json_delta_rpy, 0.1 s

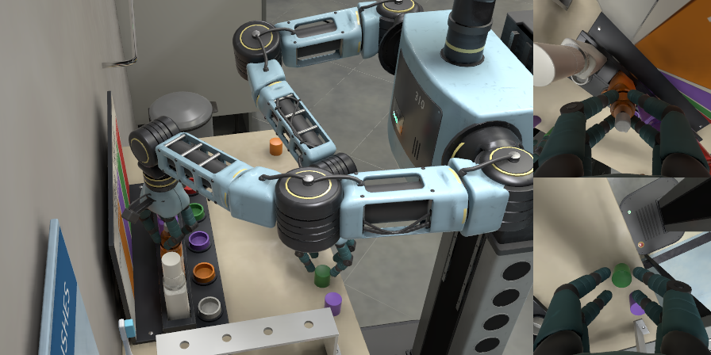R 262 37 858, 0 0 -100, -92 40 0, 28, tips 18 -22 131, 19 22 131, -19 22 131, -19 -22 131. L 551 -7 936, 0 0 -100, 68 -74 0, 10, tips 19 14 129, 19 -12 129, -19 -11 128, -19 12 129. Base. Camera 510 823 1789, -13 -74 -66, -99 17 0

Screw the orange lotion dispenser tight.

{"left": {"rotation": {"roll": -0.3, "pitch": 0.6, "yaw": 6.2}, "grip": 0.27, "thumb": {"thumb_x": -0.9, "thumb_y": 2.0, "thumb_z": 0.3}, "index": {"index_x": 0.0, "index_y": -1.8, "index_z": 0.3}, "middle": {"middle_x": 0.0, "middle_y": -2.1, "middle_z": 0.2}, "ring": {"ring_x": 0.0, "ring_y": 0.9, "ring_z": 0.3}}}
